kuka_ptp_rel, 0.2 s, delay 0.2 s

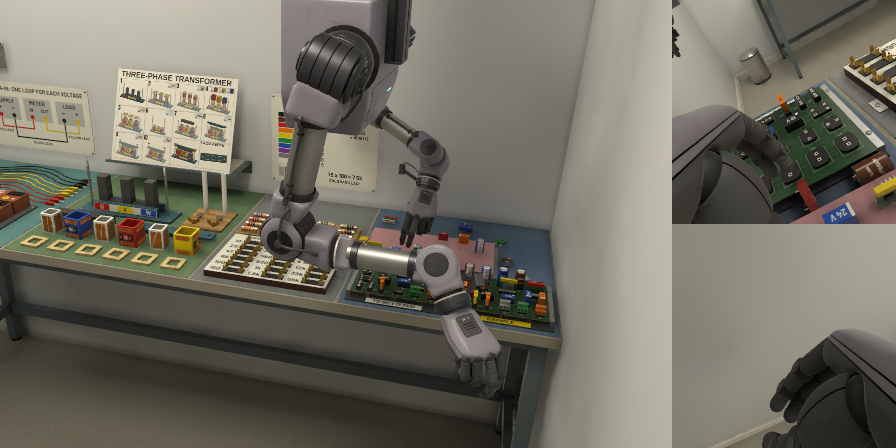R joints -20 -5 111 -37 -59 55, 366 -329 112, 13 -5 -99, 67 -73 13, 17, tips 15 31 124, 22 63 125, 5 62 125, -11 40 66, -27 38 59. L joints -47 44 125 71 -65 -73, 112 300 71, -17 -1 -98, -7 100 0, 55, tips 15 -13 124, 24 -80 125, 5 -86 125, -11 -40 66, -27 -38 59. Torso joints 608. Base. Camera 362 -1291 844, -25 87 -42, 96 29 3

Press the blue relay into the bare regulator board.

R: PTP_REL {A1 0.08, A2 -0.22, A3 -0.08, A4 -0.13, A5 0.06, A6 -0.05}
L: PTP_REL {A1 -0.07, A2 0.48, A3 -0.14, A4 0.38, A5 0.34, A6 -0.10}
L: GRIP(29.9)
L: SET_thumb({thumb_x 0.0, thumb_y -1.8, thumb_z 0.0})
L: SET_middle({middle_x 0.0, middle_y 3.5, middle_z 0.0})
